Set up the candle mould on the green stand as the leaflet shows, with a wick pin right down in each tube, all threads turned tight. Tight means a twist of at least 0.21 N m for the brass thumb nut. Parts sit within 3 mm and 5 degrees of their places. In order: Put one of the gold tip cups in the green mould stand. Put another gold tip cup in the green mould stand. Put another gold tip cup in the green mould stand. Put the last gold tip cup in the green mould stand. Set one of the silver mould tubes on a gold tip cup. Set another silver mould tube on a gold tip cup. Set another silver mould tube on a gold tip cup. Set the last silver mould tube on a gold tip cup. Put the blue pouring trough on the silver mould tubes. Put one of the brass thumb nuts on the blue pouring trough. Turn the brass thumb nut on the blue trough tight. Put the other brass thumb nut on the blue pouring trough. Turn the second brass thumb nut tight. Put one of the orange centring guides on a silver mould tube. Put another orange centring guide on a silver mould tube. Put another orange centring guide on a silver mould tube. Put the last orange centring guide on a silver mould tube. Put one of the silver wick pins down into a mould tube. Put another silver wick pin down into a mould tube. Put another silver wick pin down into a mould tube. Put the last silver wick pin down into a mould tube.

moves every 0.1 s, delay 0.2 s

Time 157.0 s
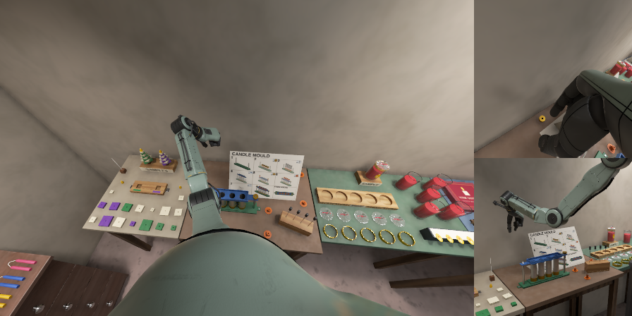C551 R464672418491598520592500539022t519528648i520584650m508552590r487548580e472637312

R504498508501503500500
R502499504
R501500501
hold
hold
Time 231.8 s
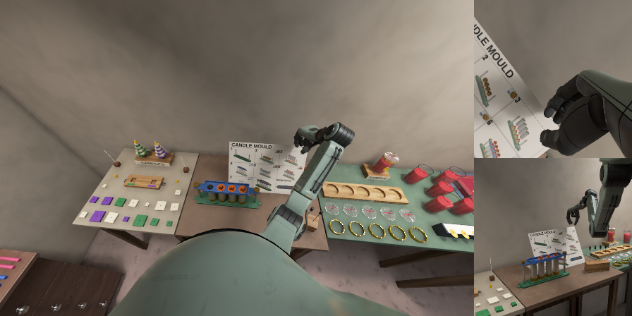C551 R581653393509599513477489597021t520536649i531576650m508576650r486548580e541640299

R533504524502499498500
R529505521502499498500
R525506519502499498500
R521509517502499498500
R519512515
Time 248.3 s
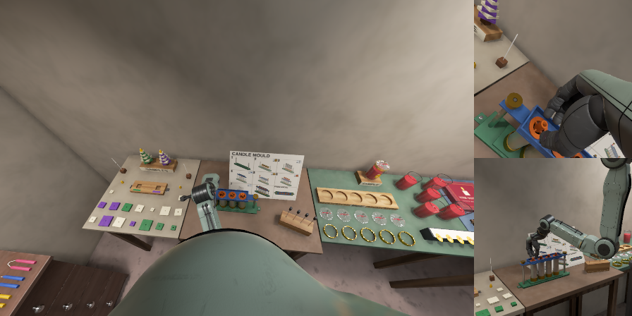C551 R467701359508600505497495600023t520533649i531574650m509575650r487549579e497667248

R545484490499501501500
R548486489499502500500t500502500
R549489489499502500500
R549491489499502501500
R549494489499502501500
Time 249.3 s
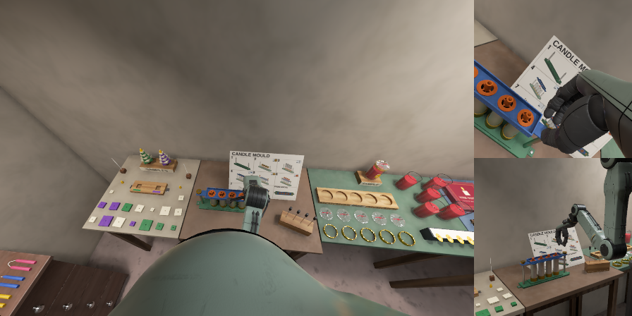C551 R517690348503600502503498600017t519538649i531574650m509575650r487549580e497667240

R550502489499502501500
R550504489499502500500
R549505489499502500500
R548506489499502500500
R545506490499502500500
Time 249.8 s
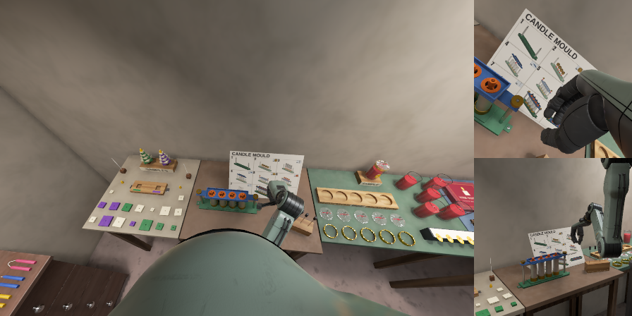C551 R544691341501600501507499600017t519538649i531574650m509575650r487549580e498667246

R540505491
R530505493499501500500
R520505495
R510504498
R503501499
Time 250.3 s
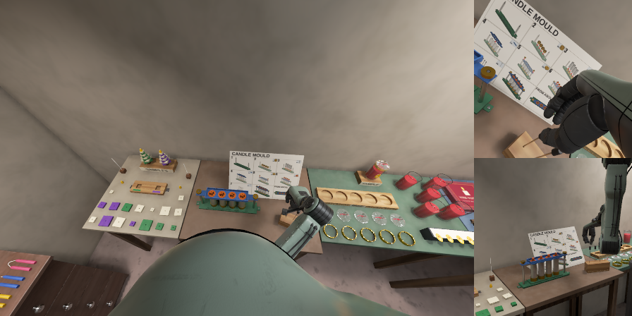C551 R566694336499600500509500600017t519538649i531574650m509575650r487549580e507666253

R500500500
hold
hold
R500504499
R500511499
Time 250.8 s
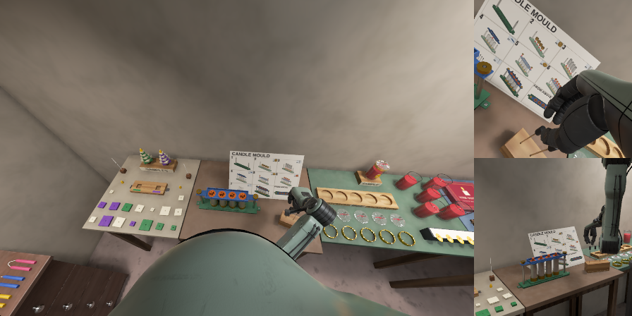C551 R567695336500600500509500600017t519538649i531574650m509575650r487549580e508666253

R500515499
R500515499t500501500i500499500m500499500
R500514499t500505500i500496500m500495500
R500512500t500506500i500494500m500494500
R500508500t500506500i500494500m500494500
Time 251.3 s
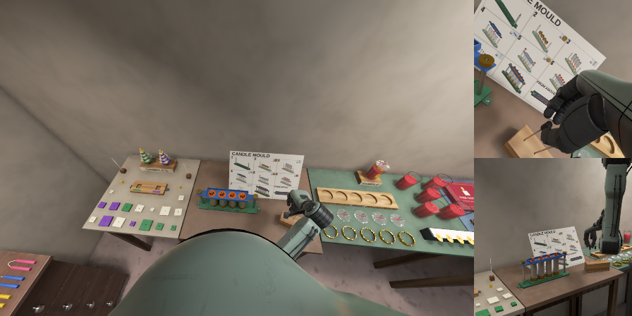C551 R567702336500600500509500600015t520539649i531573650m509573650r487549580e506666252

Rt500506500i500494500m500494500
Rt500501500i500494500m500494500
Rt500503499i499498499m499498499
Rt501508497i499497498m499498497r500500497
Ri499499499r500500496
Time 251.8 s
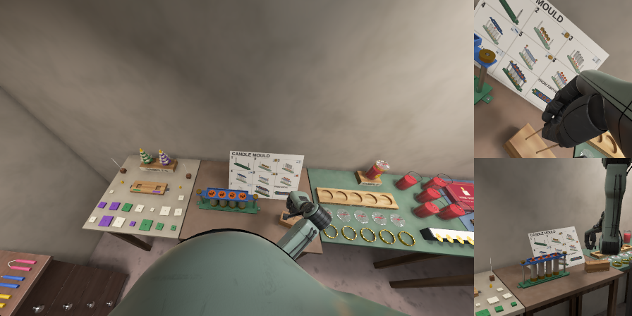C551 R567704336500600500509500600004t519543650i531566651m508566651r487549580e506666251

Rt501509498i499496499m500496499
Ri499495499r500500497
Rt500507498m500496499r500500497
hold
Rr500500497
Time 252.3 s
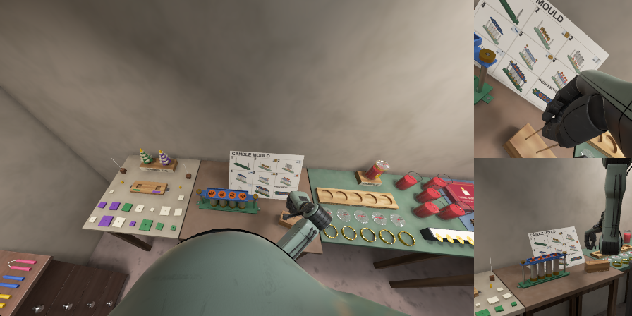C551 R567704336500600500509500600002t520545649i531567651m508566650r487549575e505666251

Rr500501497
hold
R500494500
R500486500r500501498
R500476500
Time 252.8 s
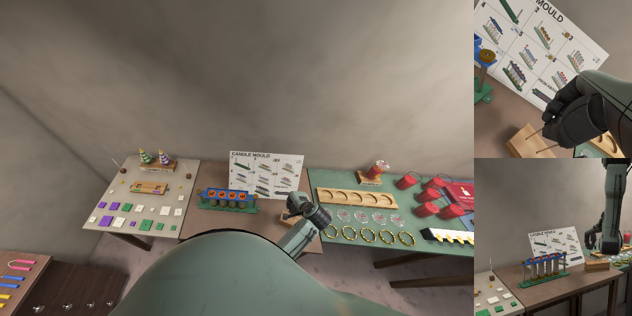C551 R567703336500600500509500600002t520545649i531567651m508566650r487550571e506666251

R500469500
R499464500
R496462501
R488460504
R478459508
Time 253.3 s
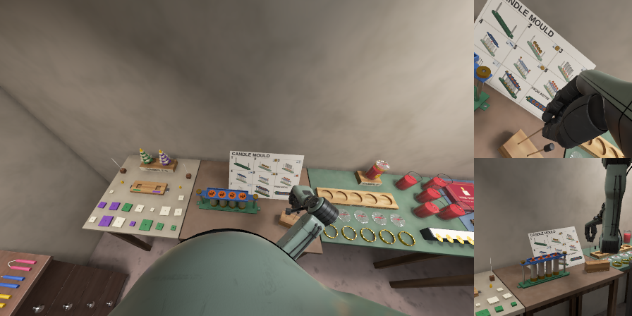C551 R567688336500600500509500600002t520545649i531567651m508566650r487550569e508666254

R469460511
R463462513
R459468514501500501500
R455476515
R451484516
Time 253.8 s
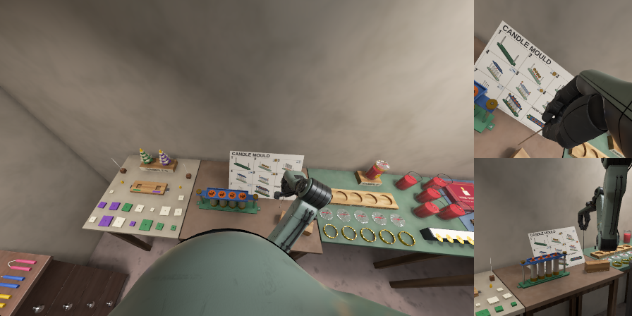C551 R549665341501600501509499600002t520545649i531567651m508566650r487550569e511665261

R449489517501500500500
R449493517
R449495517
R452496516501500501500
R457496514
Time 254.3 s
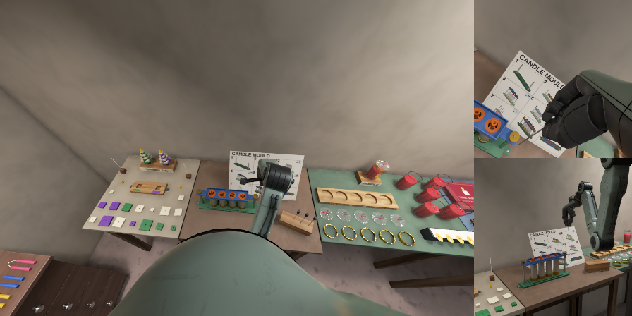C551 R522659351501600502510498600002t520545649i531567651m508566650r487550569e504665264

R469499510
R483504506
R494505503
R499503500
Rt499508498i499495498m500498499
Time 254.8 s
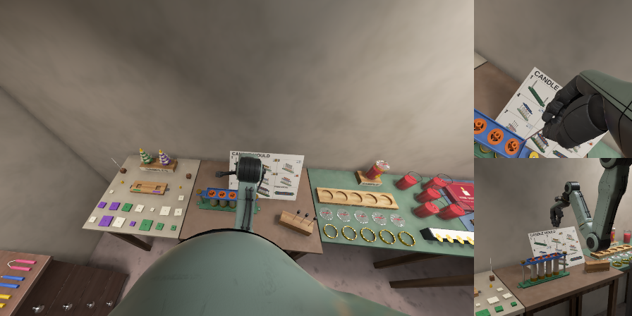C551 R507659356501600502510498599002t520545649i531567651m508566650r487550569e501665265

hold
hold
R500502501501499501500t501508498i499496499m500496499
R500506501
R501509500501500501500
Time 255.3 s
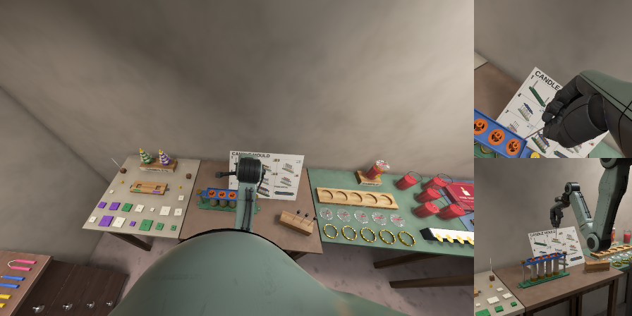C551 R507660356500600503509497600002t519545649i531566650m508567650r487550569e501665264

R501510500
R500509500
R500508501
R500506500
hold
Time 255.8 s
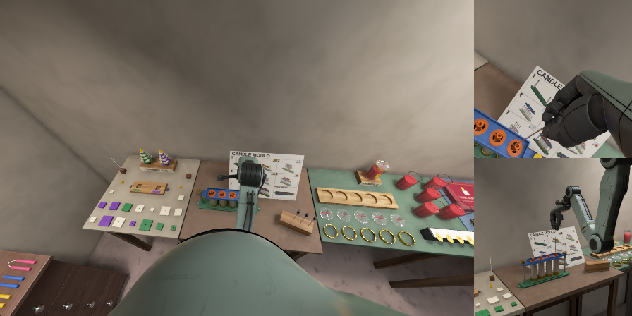C551 R507664356499600504509496599001t519546649i531566651m508566650r487550569e500666260

hold
hold
R500499500
R500495500
R500492501
R500491500
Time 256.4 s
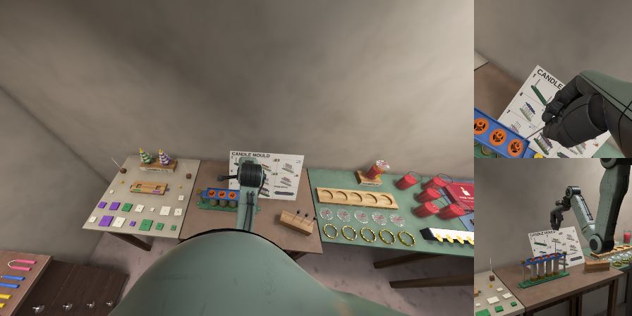C551 R507664356499600504509496599001t519546649i531566651m508566650r487550569e500666261

R500494500
hold
hold
hold
R499502498500500499500
R499504497501500498500
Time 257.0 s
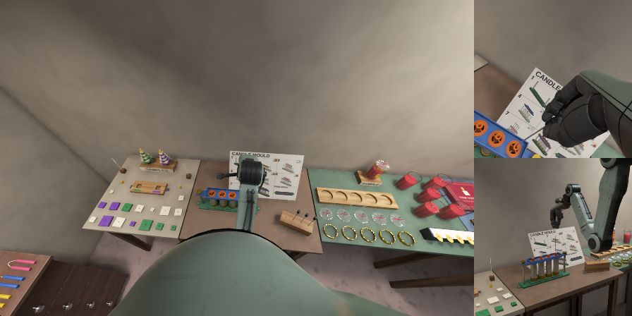C551 R507661356499600504509496599001t519546649i531566651m508566650r487550569e501665263

R499506498501500498500
R499507499
R499508500
R500507501
R500504500
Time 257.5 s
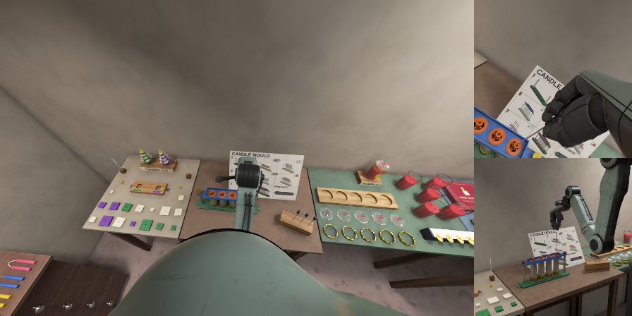C551 R507664355501600505509495599001t519546649i531566651m508566650r487550569e500666259

hold
hold
R500500500
hold
R501502500
R501507500
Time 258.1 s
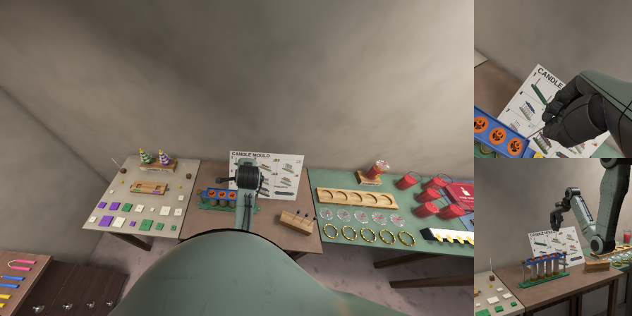C551 R507666355501600505509495599001t519546649i531566651m508566650r487550569e500666258

R500513500
R500517500
R500523500
R500532500
R500538500
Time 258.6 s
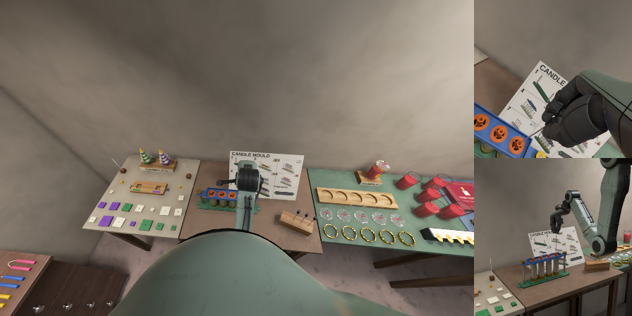C551 R507672356501600505509495599001t519546649i531566651m508566650r487550569e499667252

R500541499
R500540499
R500535500
R500528500
R500519500
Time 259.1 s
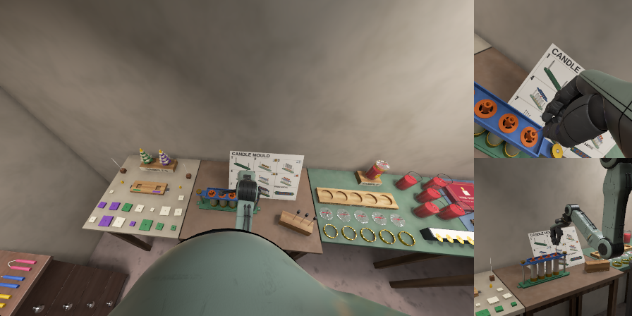C551 R507691355501600504509496599001t519546649i531566651m508566650r487550569e498667243

R500513500
R500510500
R500509500
hold
hold
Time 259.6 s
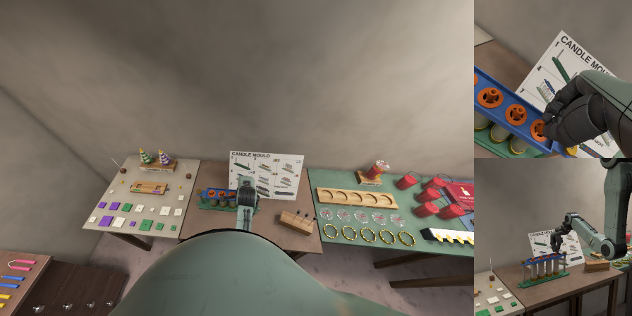C551 R507702355501600505509495599001t519546649i531566651m508566650r487550569e497667239

hold
Rt501506498i499497498m500497498
R499499500t501502499i499500499m500501499r500499504
Rt501495499i500505499m500506499r500498507
Rt500492500i500507500m500508500r500497508
Rt500492500i500506500m500508500r500499507
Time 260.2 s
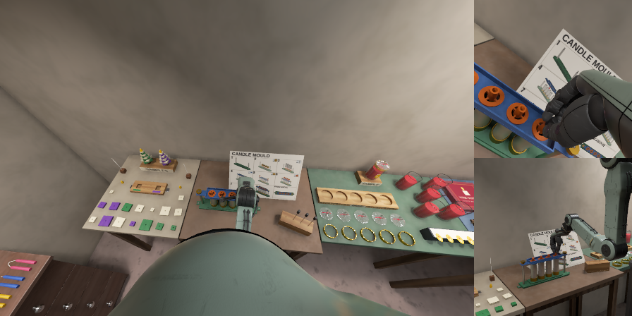C551 R507702355501600505509495599003t519546649i531568650m508567650r487550571e497667239

hold
Rt500499500m500501500
hold
R500499500
R500492500
R501483500
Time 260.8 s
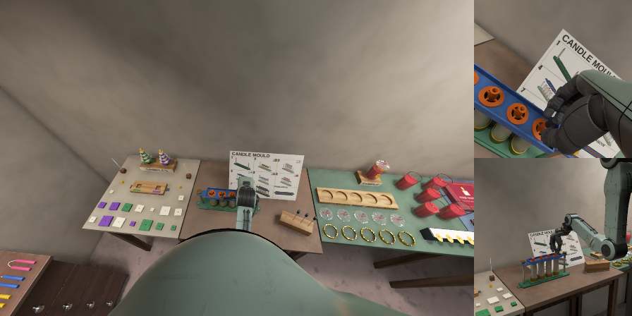C551 R507702355501600505509495599018t519538649i531575650m508574650r487548580e497667239

R505477498
R512476496
R527481491499500500500
R541488486
R548494484499500500500
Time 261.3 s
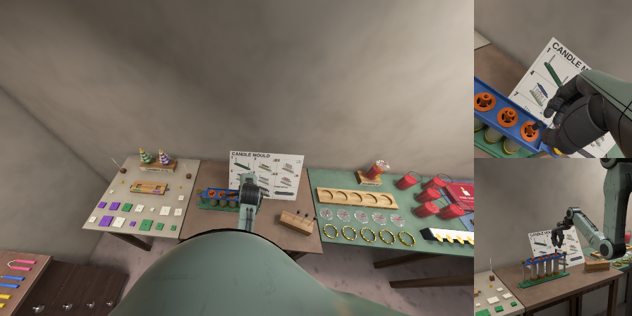C551 R511692354501600505509495599017t519538649i531575650m508574650r487548580e497667241

R551498484498500500500
R551500483
R551500483498500500500
R551501483
R551501484498501499500
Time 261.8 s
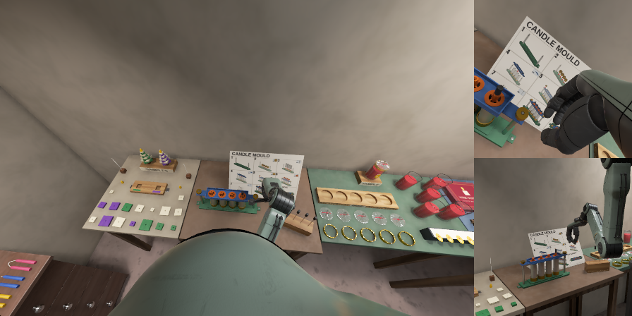C551 R541690344500600503509497600017t519538649i531575650m508574650r487548580e499667246

R550504483498501500500
R549506484498500500500
R545507486
R538507488
R527507491
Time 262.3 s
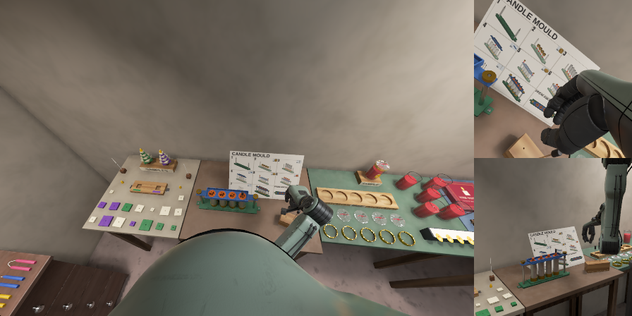C551 R568692335499600501509499600017t519538649i531575650m508574650r487548580e508666253

R516506494
R507504497
hold
hold
hold
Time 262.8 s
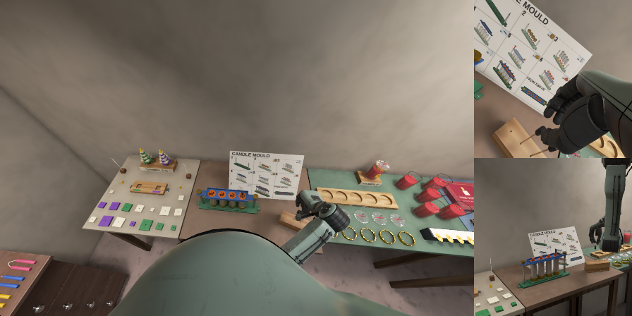C551 R577695332500600501509500600017t519538649i531575650m508574650r487548580e512665255

R500506499
R500513498
R500516498
R500515499t500502500i499498500m500499500
R500513499t500505500i499494500m500496500
